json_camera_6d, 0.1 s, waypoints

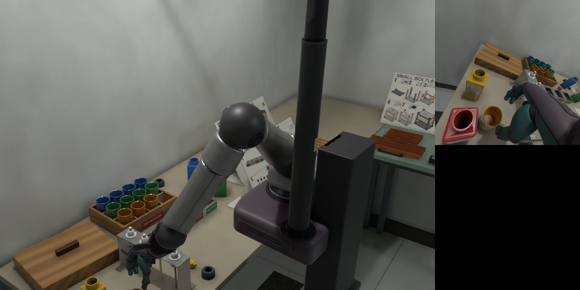R -220 371 1283, -14 93 34, -55 -36 75, 57, tips 15 11 124, 24 82 126, 6 82 125, -10 41 66, -21 39 59. Base. Camera 1026, 0 -90 -43
{"arm": {"position": [-0.220, 0.371, 1.283], "rotation": [-0.821, 0.085, -0.564, -0.553, -0.363, 0.750], "gripper": 0.057, "thumb": [0.015, 0.011, 0.124], "index": [0.024, 0.082, 0.126], "middle": [0.006, 0.082, 0.125], "ring": [-0.010, 0.041, 0.066], "little": [-0.021, 0.039, 0.059]}, "base": [0.000, 0.000, 0.000]}

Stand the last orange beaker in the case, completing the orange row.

{"arm": {"position": [-0.220, 0.382, 1.286], "rotation": [-0.818, 0.084, -0.569, -0.558, -0.358, 0.749], "gripper": 0.056, "thumb": [0.015, 0.011, 0.124], "index": [0.024, 0.082, 0.126], "middle": [0.006, 0.081, 0.125], "ring": [-0.010, 0.041, 0.065], "little": [-0.021, 0.038, 0.058]}, "base": [0.000, 0.000, 0.000]}
